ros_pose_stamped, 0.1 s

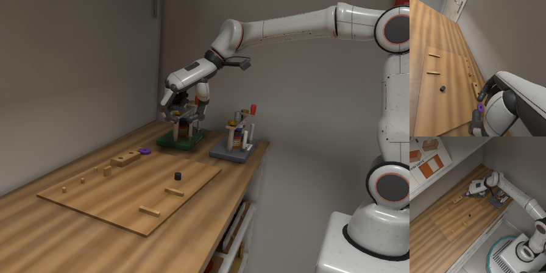R 631 66 988, 9 -4 -100, 66 75 3, 12, tips 24 43 154, 25 90 156, 9 62 105, -14 57 94, -31 55 84. Base. Camera 168 930 1276, 39 -87 -31, -90 -43 9
pose: {position: {x: 0.6310, y: 0.0661, z: 0.9879}, orientation: {x: 0.353, y: 0.934, z: -0.004, w: 0.048}}
gripper: {position: 0.0116}
thumb: {thumb_x: 0.0239, thumb_y: 0.0432, thumb_z: 0.1545}
index: {index_x: 0.0246, index_y: 0.0902, index_z: 0.1565}
middle: {middle_x: 0.0093, middle_y: 0.0620, middle_z: 0.1046}
ring: {ring_x: -0.0138, ring_y: 0.0567, ring_z: 0.0939}
little: {little_x: -0.0306, little_y: 0.0554, little_z: 0.0844}
base: {forward: 0.0000, left: 0.0000, turn_left: 0.000}

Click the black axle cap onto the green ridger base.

pose: {position: {x: 0.6085, y: 0.1056, z: 0.9600}, orientation: {x: 0.402, y: 0.915, z: 0.000, w: 0.025}}
gripper: {position: 0.0115}
thumb: {thumb_x: 0.0240, thumb_y: 0.0433, thumb_z: 0.1544}
index: {index_x: 0.0244, index_y: 0.0900, index_z: 0.1564}
middle: {middle_x: 0.0092, middle_y: 0.0622, middle_z: 0.1049}
ring: {ring_x: -0.0138, ring_y: 0.0567, ring_z: 0.0940}
little: {little_x: -0.0297, little_y: 0.0553, little_z: 0.0838}
base: {forward: 0.0000, left: -0.0001, turn_left: 0.000}
